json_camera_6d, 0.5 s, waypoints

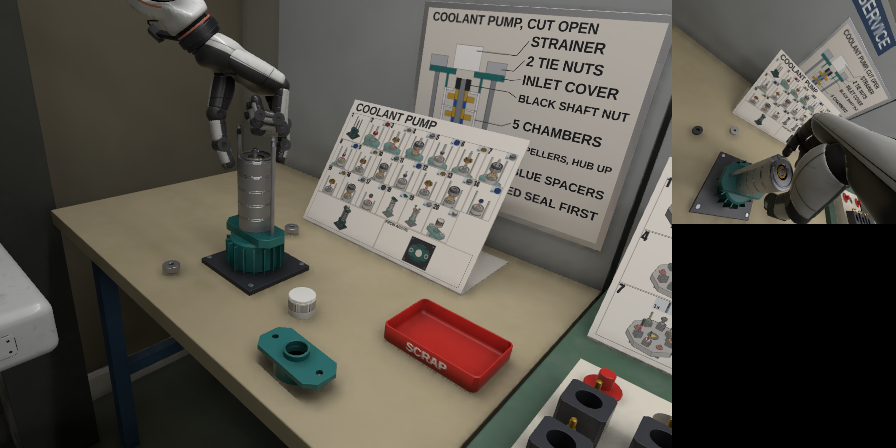R -138 -118 811, 4 97 25, 86 -16 49, 47, tips 21 19 177, 21 113 178, 9 62 103, -14 56 89, -30 55 80. Base. Camera 457, 7 -91 -41
{"arm": {"position": [-0.138, -0.118, 0.811], "rotation": [-0.514, -0.194, 0.835, 0.857, -0.158, 0.491], "gripper": 0.047, "thumb": [0.021, 0.019, 0.177], "index": [0.021, 0.113, 0.178], "middle": [0.009, 0.062, 0.103], "ring": [-0.014, 0.056, 0.089], "little": [-0.030, 0.055, 0.080]}, "base": [0.000, 0.000, 0.000]}

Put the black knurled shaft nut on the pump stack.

{"arm": {"position": [-0.137, -0.139, 0.802], "rotation": [-0.514, -0.194, 0.835, 0.857, -0.158, 0.491], "gripper": 0.047, "thumb": [0.021, 0.020, 0.177], "index": [0.021, 0.113, 0.178], "middle": [0.009, 0.062, 0.105], "ring": [-0.014, 0.056, 0.093], "little": [-0.030, 0.055, 0.083]}, "base": [0.000, 0.000, 0.000]}
